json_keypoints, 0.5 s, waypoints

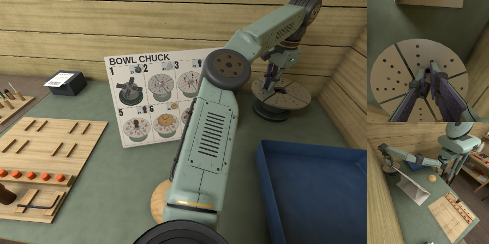R 786 -360 973, 0 0 -100, 98 21 0, 9. Base. Head -2 45. Camera 237 -3 1330, 71 -2 -71, -3 -100 0
{"arm": {"points": [786.4, -360.1, 1093.0, 772.1, -362.8, 973.0, 800.6, -356.6, 973.0]}, "base": [0.0, 0.0, 0.000], "head": [-0.035, 0.785]}

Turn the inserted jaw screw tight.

{"arm": {"points": [780.4, -358.1, 1093.1, 773.9, -350.3, 973.1, 787.0, -365.4, 973.1]}, "base": [-0.1, -0.4, 0.000], "head": [-0.037, 0.786]}
